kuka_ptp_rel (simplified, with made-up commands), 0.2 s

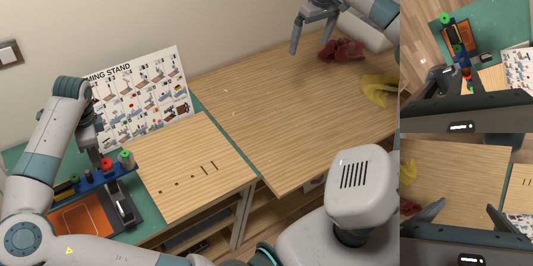R joints 123 40 -108 64 -70 104 -158, 683 -398 348, 0 0 -100, 0 100 0, 128. L joints 130 57 -113 96 112 -98 -61, 568 411 291, 0 -1 -100, 99 -12 0, 24. Torso joints 621. Camera -92 431 1123, 57 -30 -76, -44 -90 2

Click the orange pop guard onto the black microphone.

R: PTP_REL {A1 -0.05, A2 -0.05, A3 -0.01, A4 -0.10, A5 -0.01, A6 -0.01, A7 -0.05}
L: PTP_REL {A1 0.07, A2 1.50, A3 -0.74, A4 -0.81, A5 -0.83, A6 -0.35, A7 -2.09}
L: GRIP(1.4)
